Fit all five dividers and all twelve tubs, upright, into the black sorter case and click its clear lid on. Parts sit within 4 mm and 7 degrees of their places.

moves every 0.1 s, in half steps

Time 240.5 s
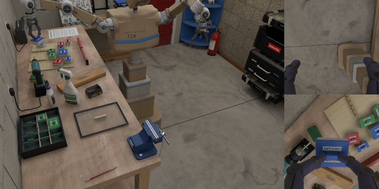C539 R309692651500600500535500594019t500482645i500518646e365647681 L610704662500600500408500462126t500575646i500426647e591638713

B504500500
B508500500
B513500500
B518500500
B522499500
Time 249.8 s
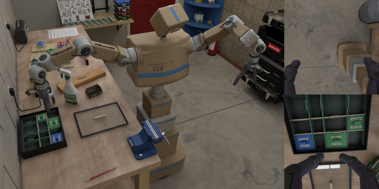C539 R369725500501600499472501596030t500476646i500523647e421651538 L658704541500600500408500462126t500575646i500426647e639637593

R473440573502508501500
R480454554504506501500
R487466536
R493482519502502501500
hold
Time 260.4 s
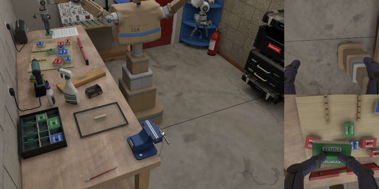C539 R312703705499600500483500599019t500482646i500518646e377639719 L617704694500600500408500461126t500575646i500426647e598638746

R539448487499486497500
R524468494499490497500
R511486500
hold
hold
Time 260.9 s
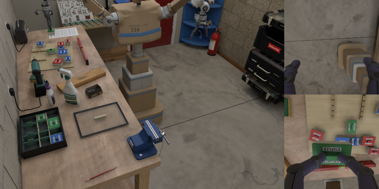C539 R318696702500600500476500597019t500482646i500518646e381634719 L617704694500600500408500461126t500575646i500426647e598638746

hold
hold
B503500500
B507499500
L502500501 B511498500
R503496499 B515497500
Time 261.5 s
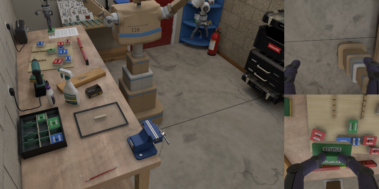C539 R318696700500600500476500597019t500482646i500518646e382634717 L618705692500600500408500461126t500575646i500426647e598638743

B519497500
B523496500
B527496501
B530495501
B534494501
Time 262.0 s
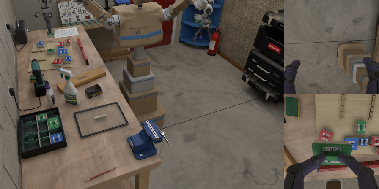C539 R322696688500600500475500597019t500482646i500518646e385634704 L621705680500600500408500461126t500575646i500426647e601638731

B536494500
B539494500
B542493501
B545492501
B547492501
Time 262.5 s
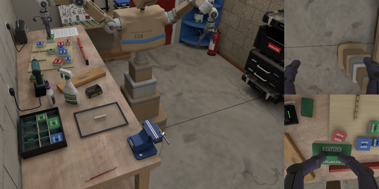C539 R326696667500600500475500597019t500482646i500518646e390634684 L626705660500600500408500461126t500575646i500426647e606638711

B550492500
B551492501
B552492501
B554491501
B556490500
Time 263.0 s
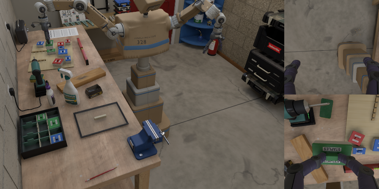C539 R333696641500600499475501597019t500482646i500518646e396634658 L633704635500600500408500461126t500575646i500426647e613638686

B555491501
B556491501
B557491501
B556491501
B555491501
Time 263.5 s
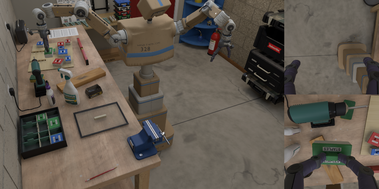C539 R340696612500600500475500597019t500482646i500518646e404634629 L640705607500600500408500460126t500575646i500426647e620638658

B555491501
B554491500
B553491500
B551491501
B550492501
